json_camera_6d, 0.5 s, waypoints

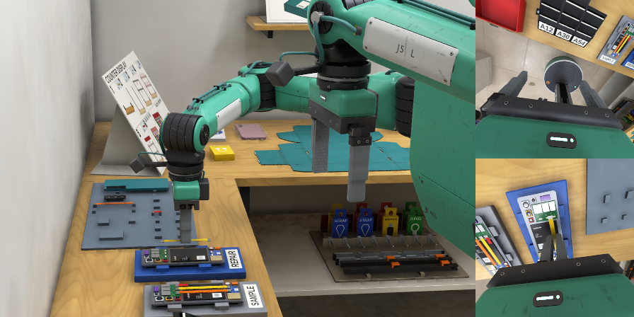R -102 150 1536, -1 95 30, -12 -30 95, 7. L 129 24 1024, -1 96 29, -28 -28 92, 110. Camera 649, 1 -96 -29
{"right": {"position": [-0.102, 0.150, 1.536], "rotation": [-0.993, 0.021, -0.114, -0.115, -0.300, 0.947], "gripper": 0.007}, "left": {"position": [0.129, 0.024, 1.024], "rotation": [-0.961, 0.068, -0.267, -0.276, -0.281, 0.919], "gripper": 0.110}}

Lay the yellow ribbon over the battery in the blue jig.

{"right": {"position": [-0.096, 0.165, 1.533], "rotation": [-0.993, 0.014, -0.116, -0.115, -0.299, 0.947], "gripper": 0.004}, "left": {"position": [0.129, 0.024, 1.024], "rotation": [-0.961, 0.067, -0.268, -0.276, -0.281, 0.919], "gripper": 0.110}}
